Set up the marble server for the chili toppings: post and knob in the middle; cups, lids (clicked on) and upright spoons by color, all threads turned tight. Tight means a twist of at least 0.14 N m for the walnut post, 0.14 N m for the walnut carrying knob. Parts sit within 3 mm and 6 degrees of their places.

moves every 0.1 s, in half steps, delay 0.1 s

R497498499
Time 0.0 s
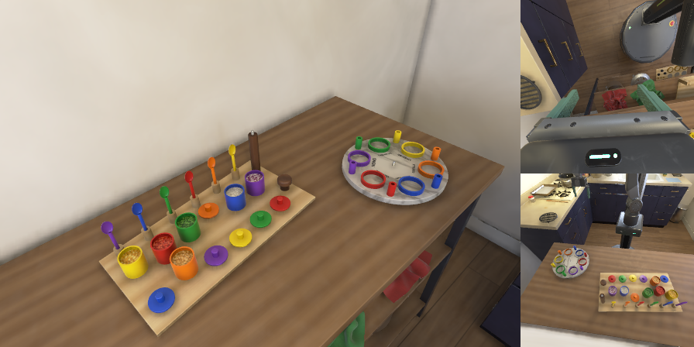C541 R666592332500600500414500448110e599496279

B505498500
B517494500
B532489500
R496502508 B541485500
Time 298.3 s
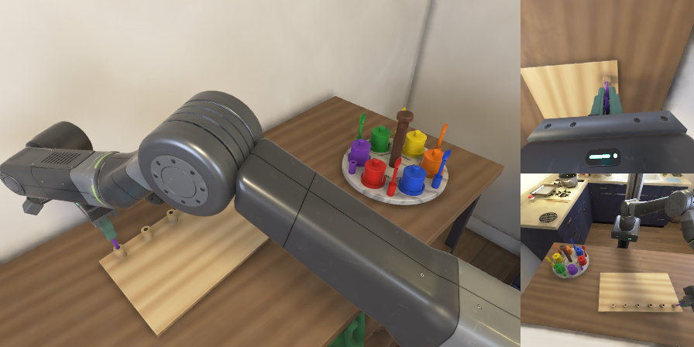C541 R414637366500600500428500570007e488551317

R522436507
R542442515
R566460525
R586478533500502500500
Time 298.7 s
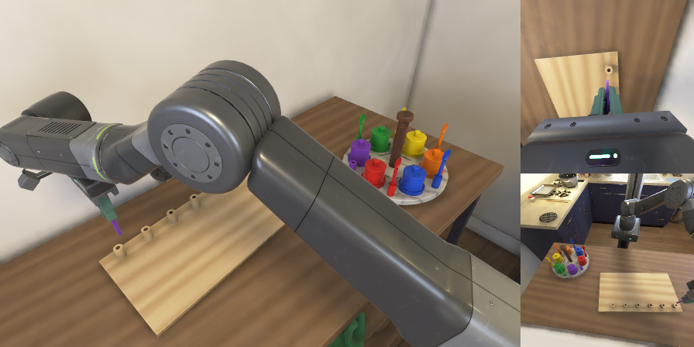C541 R420624369500600500429500570007e493543317

R596492538
R600496540500502500500
R600498540
R602498539500502500500
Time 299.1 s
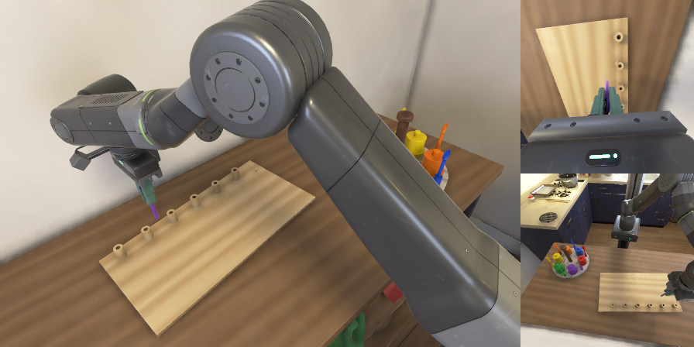C541 R441623377500600500430500571007e505531320

R602498539
R602496539499502498500
R600496540499504498500
R600498540
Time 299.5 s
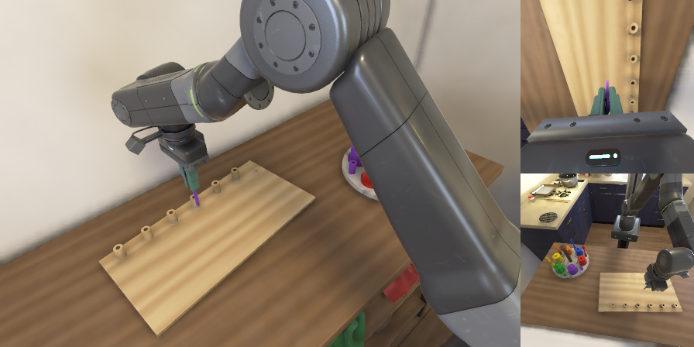C541 R463623386500600500431500573007e516522324

R600498540
R600498540502502499500
R600498540
R600498540500502500500
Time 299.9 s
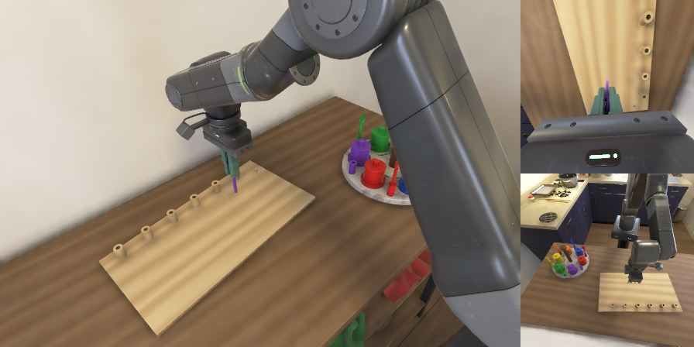C541 R484623395500600500432500574007e527517328

R602500539500502500500
R601498538500502500500
R599498539500502500500
R599498539
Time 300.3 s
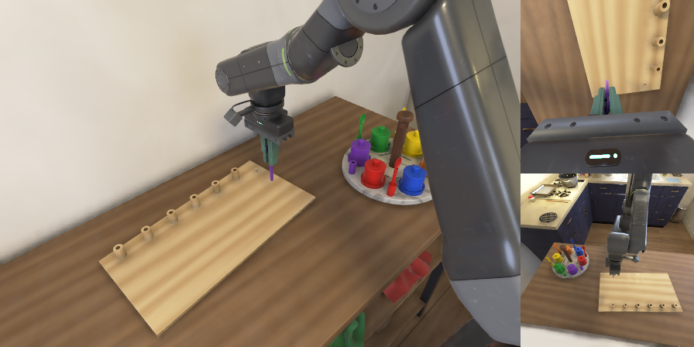C541 R506622404499600500433500575007e537514332

R600498540502502499500
R600498540502504499500
R599498539
R599498539
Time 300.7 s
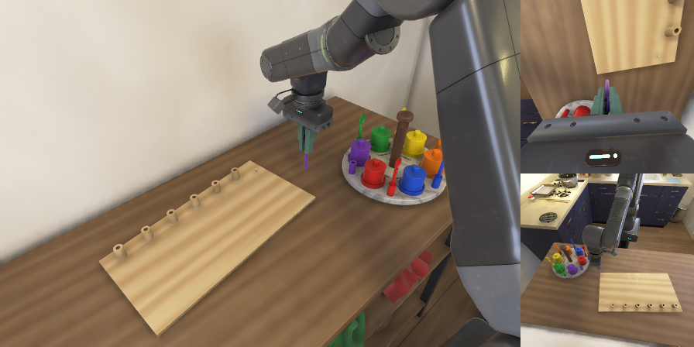C541 R528622413500600500435500576007e547514337

R598498540500502500500
R596502538
R590510535501502497500
R579518531501502497500
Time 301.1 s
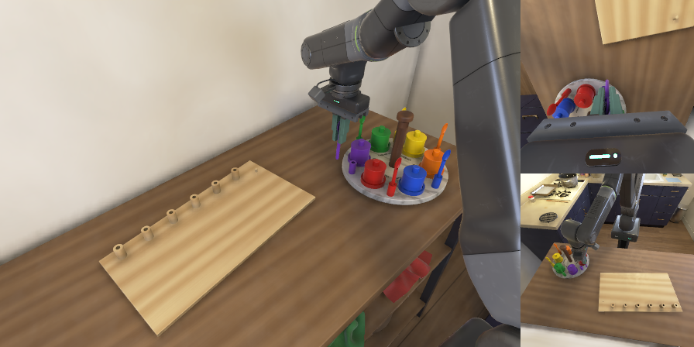C541 R550623422499600500436500577007e556515343

R551526518
R525528507
R508516502
hold
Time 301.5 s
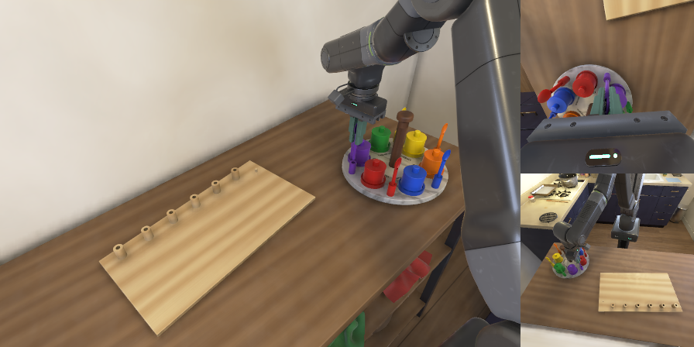C541 R559629426500600500436500577007e561519349

hold
R498498497
hold
R498502497
R498506497
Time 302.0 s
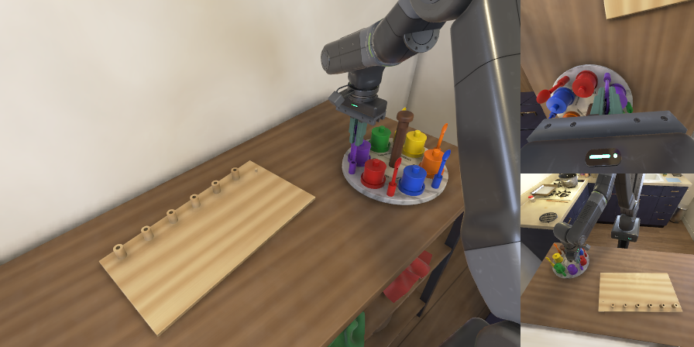C541 R559629426500600500436500577007e561519349

R499508498
R499508498
R501508497
R501510497
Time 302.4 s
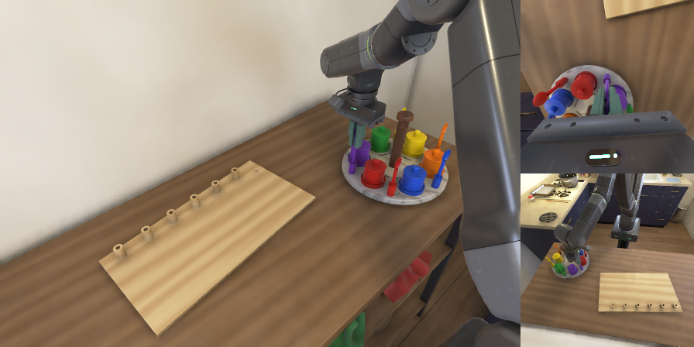C541 R559631426500600500436500577007e560520350

R501510497
R499510498
R499508498
R501510497
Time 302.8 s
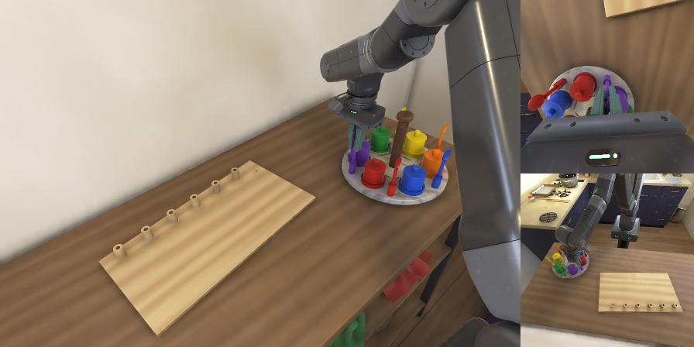C541 R559634426500600500436500577007e560521351

R501510497
R499510498
R499508498
R501508497
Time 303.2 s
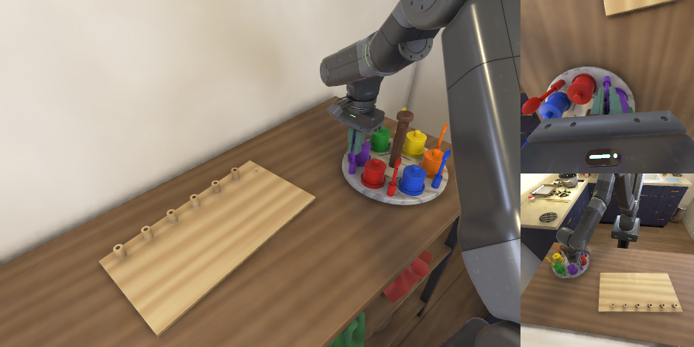C541 R559636426500600500436501577007e560522352

R501510497
R499510498
R499508498
R501506497501500502517
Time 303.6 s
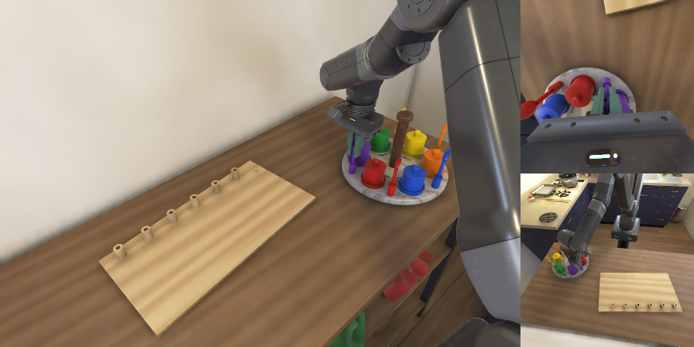C541 R559638426500600500436500577007e559523353

hold
hold
hold
hold
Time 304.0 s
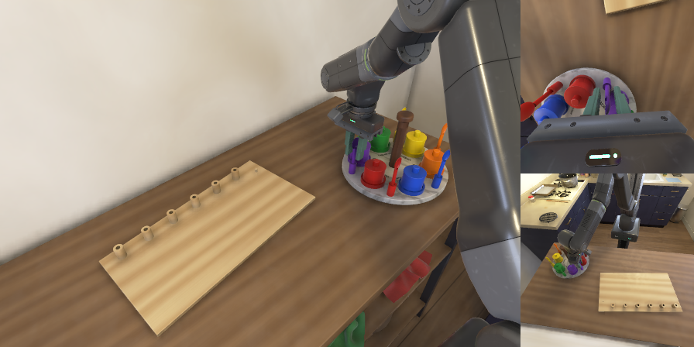C541 R559639426500600500436500577024e560523353

hold
hold
hold
hold
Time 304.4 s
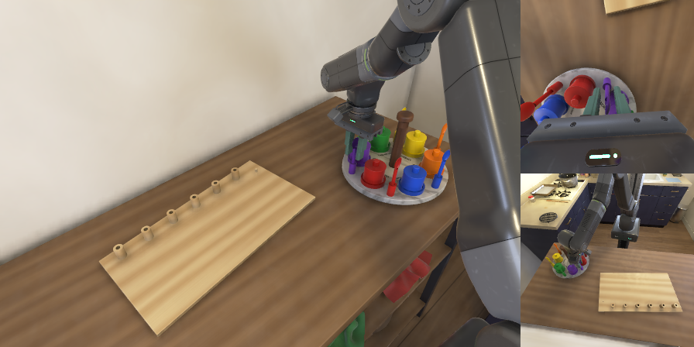C541 R559639426500600500436500577024e560523353

hold
R499480498
R498458497
R498430494
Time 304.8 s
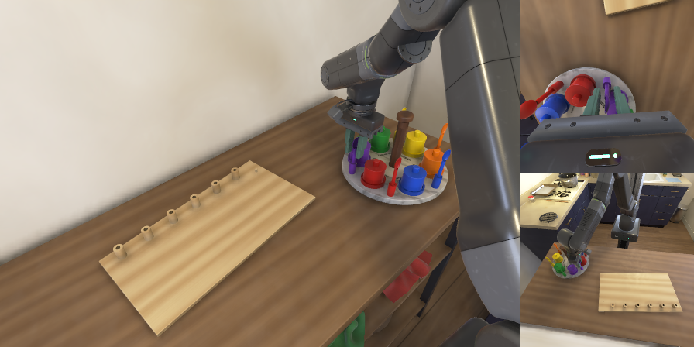C541 R559637426500600500436500577024e560523353

R499410491
R495398482
R490398468499500498535
R486410451
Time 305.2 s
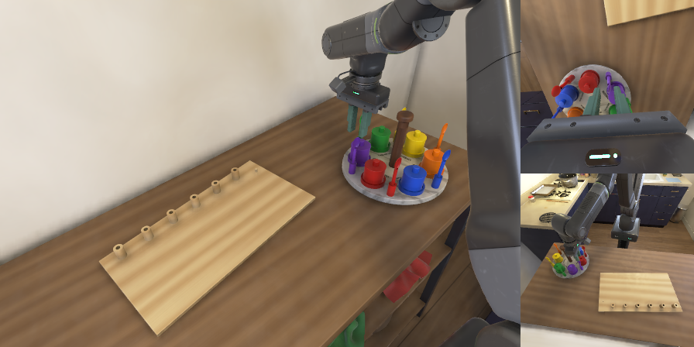C541 R558617424500600500436500577024e561515344

R483428439
R479452427
R474474416
R471490408
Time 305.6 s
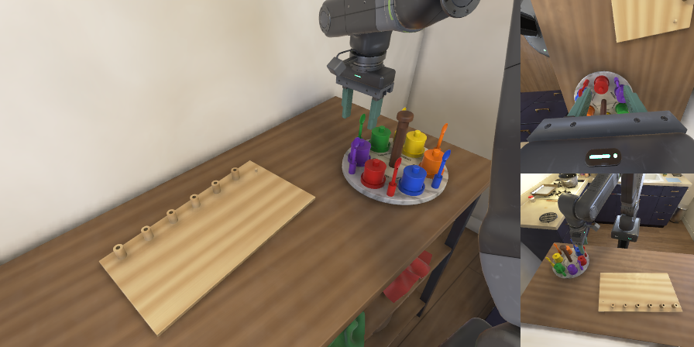C541 R554604410500600500436500577059e562505329

R472500410
R482512435
R491518462
R497514485
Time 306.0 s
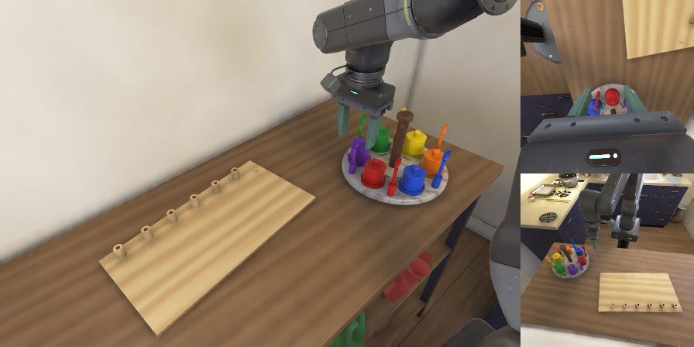C541 R549605394500600500436500577059e563499316

hold
hold
R501498497
hold
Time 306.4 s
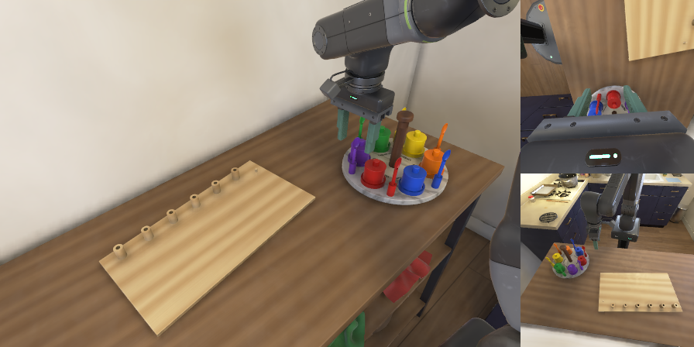C541 R549606393500600500436500577059e562499315

hold
hold
hold
hold
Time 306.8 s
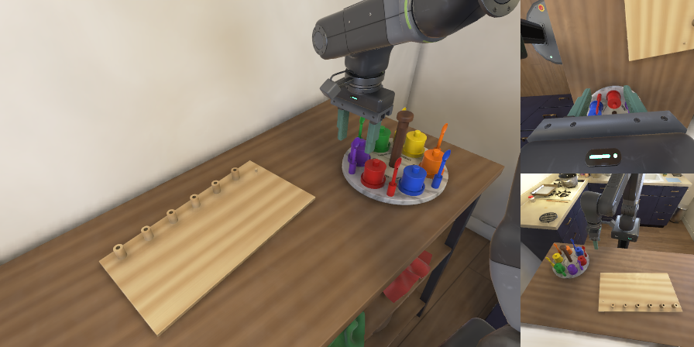C541 R549606393500600500436500577059e562499315

hold
hold
hold
hold
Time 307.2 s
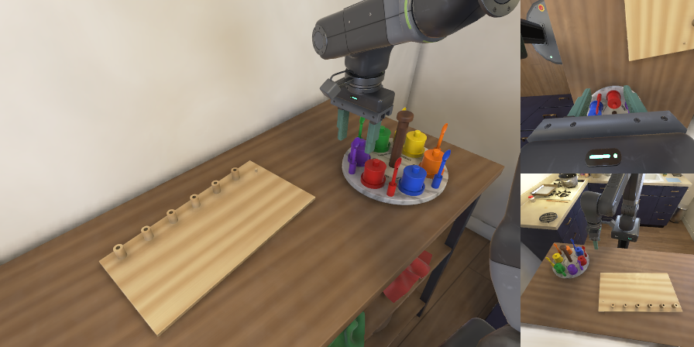C541 R549606393500600500436500577059e563499315

done
